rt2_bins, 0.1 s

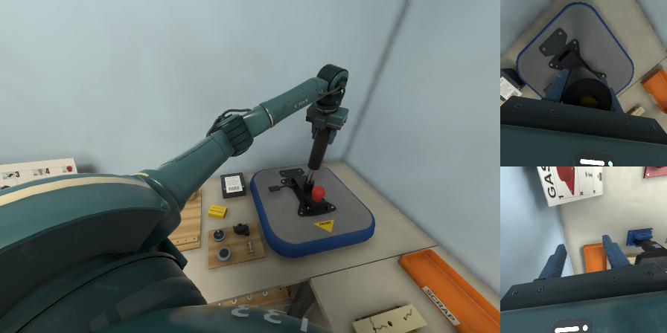R 466 -592 337, -1 0 -100, -85 53 1, 62. L 677 200 373, 34 -1 -94, -4 -100 0, 49. Base. Head 40 37. Camera 97 56 647, 62 51 -60, 64 -77 0

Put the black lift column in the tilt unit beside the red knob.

0 128 128 128 128 128 128 111 128 129 126 128 128 128 164 128 128 128 128 128
